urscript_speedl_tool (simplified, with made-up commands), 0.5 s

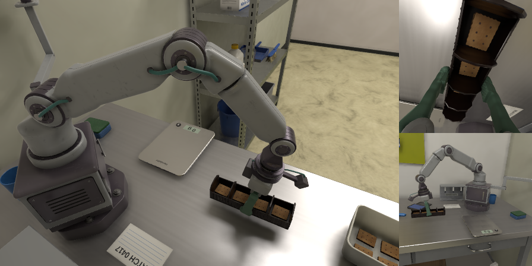R 112 524 363, -17 98 9, -46 0 -89, 57. Camera 594, -3 64 77, 100 4 0

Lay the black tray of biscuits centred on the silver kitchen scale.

speedl(in_tool([-0.213, -0.081, 0.025, 0.00, 0.01, 0.02]), a=5)
rq_move(116)
